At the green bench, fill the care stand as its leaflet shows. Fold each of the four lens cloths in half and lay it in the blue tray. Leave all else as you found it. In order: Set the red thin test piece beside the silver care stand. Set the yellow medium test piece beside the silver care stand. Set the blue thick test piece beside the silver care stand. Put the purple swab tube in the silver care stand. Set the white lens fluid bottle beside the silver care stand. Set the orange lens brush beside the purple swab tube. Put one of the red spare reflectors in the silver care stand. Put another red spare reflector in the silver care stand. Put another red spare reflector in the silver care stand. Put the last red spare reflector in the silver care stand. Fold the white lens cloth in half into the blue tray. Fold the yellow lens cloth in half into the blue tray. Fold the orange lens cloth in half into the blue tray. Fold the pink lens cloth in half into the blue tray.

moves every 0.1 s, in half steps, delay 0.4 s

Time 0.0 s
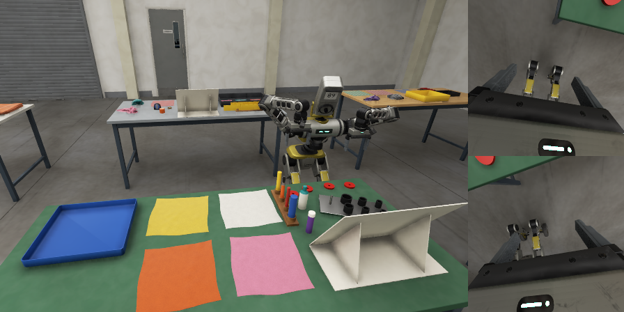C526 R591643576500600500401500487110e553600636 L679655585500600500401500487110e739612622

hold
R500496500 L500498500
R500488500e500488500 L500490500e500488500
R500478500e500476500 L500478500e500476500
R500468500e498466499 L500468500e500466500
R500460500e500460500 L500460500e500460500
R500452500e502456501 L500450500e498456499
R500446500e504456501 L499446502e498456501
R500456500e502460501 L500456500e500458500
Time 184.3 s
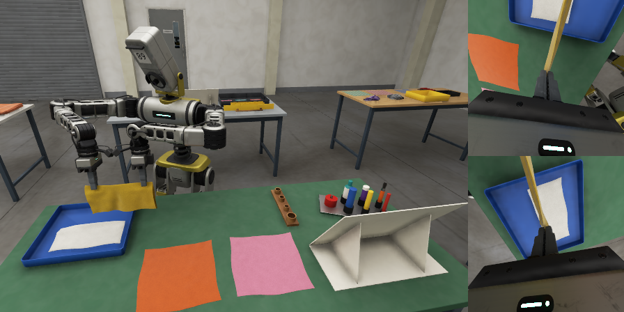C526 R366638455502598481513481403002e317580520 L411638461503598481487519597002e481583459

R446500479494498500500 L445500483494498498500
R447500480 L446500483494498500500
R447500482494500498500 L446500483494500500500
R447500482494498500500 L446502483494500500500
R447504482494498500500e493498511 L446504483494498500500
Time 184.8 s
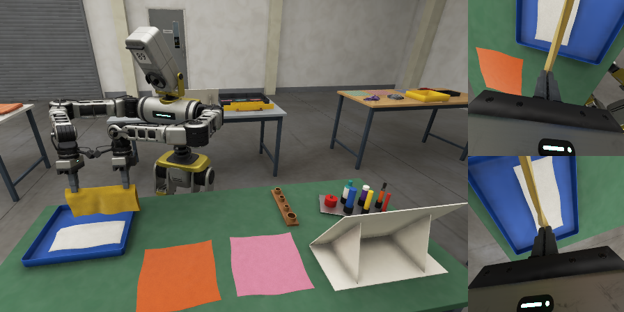C526 R350638450503597476514476404002e312582525 L396637457504597476486524596002e465582460

R459514485e493506511 L459514485
R472524488496500499500e497512503 L472526490496500499500
R485528494 L486528496
R494522498 L496522499
L500510500
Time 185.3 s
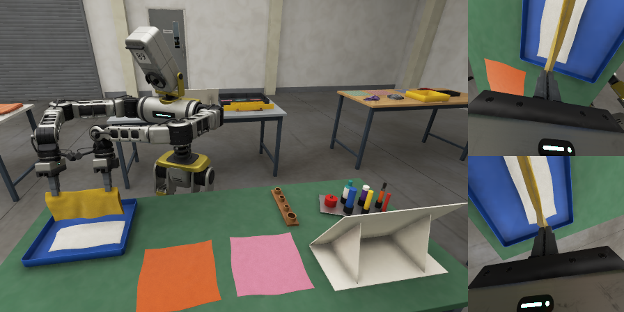C526 R337639445504596472515471405002e310584528 L382639452505596472484528595002e451583464

R502504501
hold
hold
hold
hold
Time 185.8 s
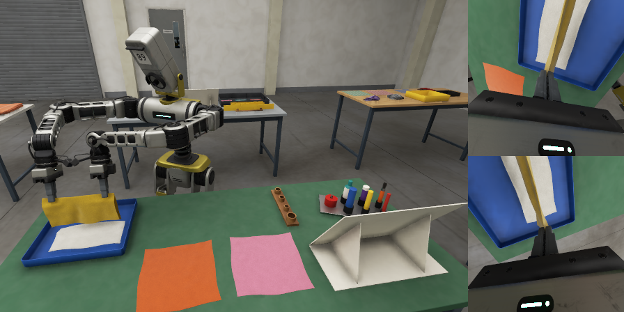C526 R335644444505595471515470406002e309586529 L380644452505595471485530594002e449586465

hold
hold
hold
hold
hold
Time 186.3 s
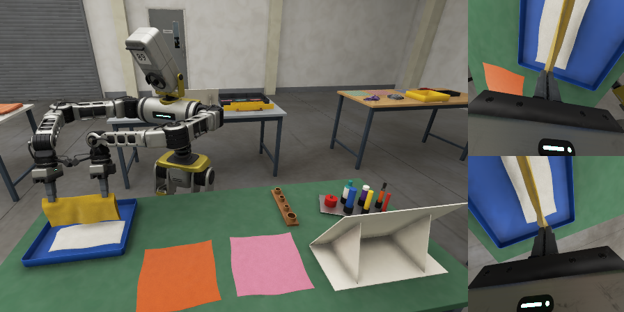C526 R335644444505595471515470406002e309586529 L380644452505595471485530594002e449586465

hold
R500506500 L500506500
R499514502 L500514500
R499522502 L500522500
R499526502 L499526502
R499528504 L499528504
R498528506 L498528506
